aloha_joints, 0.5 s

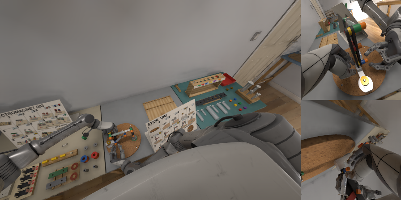R joints 20 7 -102 68 -66 -62 3, 387 120 74, 100 -6 0, 5 86 -50, 26, tips 15 29 134, 25 72 135, 7 72 135, -11 43 71. L joints 42 42 -71 91 98 -55 -49, 469 129 93, -31 1 -95, 6 100 0, 11, tips 16 -37 134, 25 -65 136, 7 -64 135, -11 -65 131. Torso joints 944. Base. Head -24 52. Camera 124 -29 856, 56 -25 -79, -41 -91 0
[0.729, 0.731, -1.237, 1.584, 1.713, -0.955, -0.858, 0.11, 0.016, -0.037, 0.134, 0.025, -0.065, 0.136, 0.007, -0.064, 0.135, -0.011, -0.065, 0.131, 0.348, 0.127, -1.778, 1.188, -1.155, -1.085, 0.057, 0.25, 0.015, 0.029, 0.134, 0.025, 0.072, 0.135, 0.007, 0.072, 0.135, -0.011, 0.043, 0.071, 0.944, 0.000, 0.000, 0.000, -0.420, 0.908]

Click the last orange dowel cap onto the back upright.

[0.730, 0.730, -1.237, 1.582, 1.713, -0.956, -0.859, 0.11, 0.017, -0.037, 0.134, 0.024, -0.064, 0.135, 0.007, -0.064, 0.135, -0.011, -0.065, 0.131, 0.331, 0.126, -1.784, 1.195, -1.164, -1.099, 0.049, 0.25, 0.015, 0.029, 0.135, 0.025, 0.072, 0.135, 0.007, 0.072, 0.136, -0.011, 0.043, 0.071, 0.944, 0.000, 0.000, 0.000, -0.421, 0.908]
